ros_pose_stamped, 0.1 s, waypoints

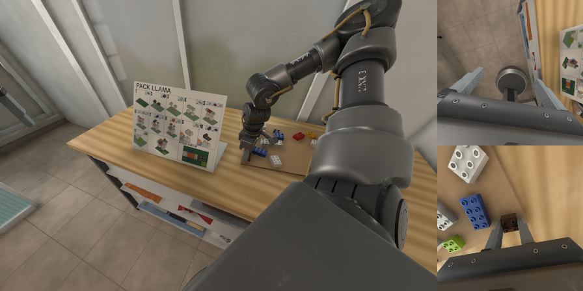R 370 -421 30, 0 0 -100, -37 93 0, 31. L 609 169 302, 0 0 -100, 0 -100 0, 110. Base. Head -39 43. Camera 115 -53 488, 57 -46 -68, -63 -78 0
right_pose: {position: {x: 0.3701, y: -0.4207, z: 0.0303}, orientation: {x: -0.187, y: 0.982, z: 0.000, w: 0.001}}
right_gripper: {position: 0.0305}
left_pose: {position: {x: 0.6086, y: 0.1690, z: 0.3022}, orientation: {x: 1.000, y: 0.000, z: 0.002, w: 0.000}}
left_gripper: {position: 0.1100}
base: {forward: 0.0000, left: 0.0000, turn_left: 0.000}
head: {pan: -0.683, tilt: 0.750}

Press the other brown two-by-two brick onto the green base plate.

right_pose: {position: {x: 0.3679, y: -0.4240, z: 0.0470}, orientation: {x: -0.187, y: 0.982, z: -0.001, w: 0.002}}
right_gripper: {position: 0.0004}
left_pose: {position: {x: 0.6092, y: 0.1696, z: 0.3023}, orientation: {x: 1.000, y: 0.000, z: 0.002, w: 0.001}}
head: {pan: -0.680, tilt: 0.750}
